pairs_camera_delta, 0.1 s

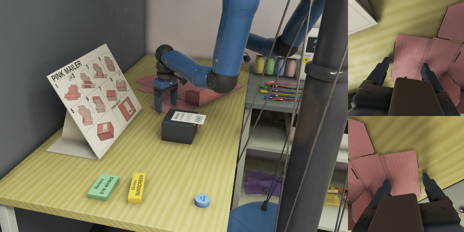R 287 -184 1796, -8 92 39, 67 -24 70, 80. L -32 -44 1476, 1 88 47, 68 -36 65, 80. Base. Camera 617, 3 -90 -43

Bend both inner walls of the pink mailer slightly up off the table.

R: position x=-3 y=+10 z=-3 | L: position x=+7 y=+6 z=+8 | base forward=+0 left=+0 turn_left=+0.0
